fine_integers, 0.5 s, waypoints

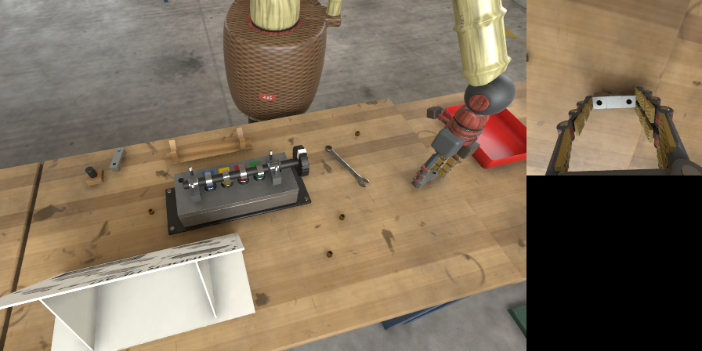R 488 489 28, 0 1 -100, -61 79 0, 72. Base. Camera 1027 107 705, -57 -8 -82, -14 99 -1
48849,48896,2776,-10048,29706,54,7155,0,0,0

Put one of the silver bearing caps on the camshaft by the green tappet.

49308,46707,9320,-7313,30482,35,5808,-1,-2,1
